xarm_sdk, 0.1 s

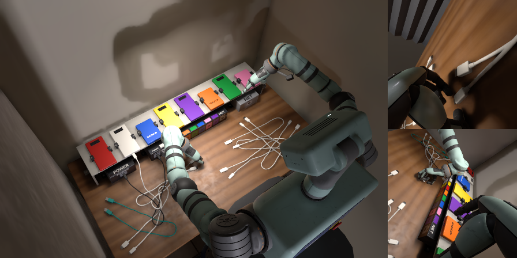R 497 -268 1046, 8 -2 -100, 25 97 0, 61, tips 13 -11 103, 13 89 104, 5 37 62. L 462 43 799, 12 -28 -95, 92 40 0, 15, tips 14 -20 90, 14 -59 91, 5 -37 62. Base. Camera -61 446 2074, 44 -32 -84, -56 -83 2
right.set_servo_cartesian([497.3, -267.6, 1046.2, 179.9, 4.8, 165.5])
right.set_gripper_position(641)
right.move_thumb(12.7, -10.6, 103.2)
right.move_index(13.2, 88.8, 103.9)
right.move_middle(5.4, 36.7, 62.4)
left.set_servo_cartesian([461.9, 43.2, 799.0, -179.9, 18.0, 113.7])
left.set_gripper_position(157)
left.move_thumb(13.9, -20.1, 90.4)
left.move_index(14.1, -58.6, 91.1)
left.move_middle(5.5, -36.6, 62.1)
base.move(0.0, 0.0, 0.0)

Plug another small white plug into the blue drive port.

right.set_servo_cartesian([497.3, -267.7, 1046.2, 179.9, 4.8, 165.5])
right.set_gripper_position(638)
right.move_thumb(12.6, -10.3, 103.3)
right.move_index(13.8, 89.0, 104.3)
right.move_middle(5.4, 36.7, 62.5)
left.set_servo_cartesian([459.7, 48.7, 799.5, -179.9, 17.9, 112.2])
left.set_gripper_position(56)
left.move_thumb(14.9, -28.1, 88.4)
left.move_index(15.1, -51.6, 89.1)
left.move_middle(5.5, -36.5, 60.0)
base.move(0.1, 0.0, 0.0)
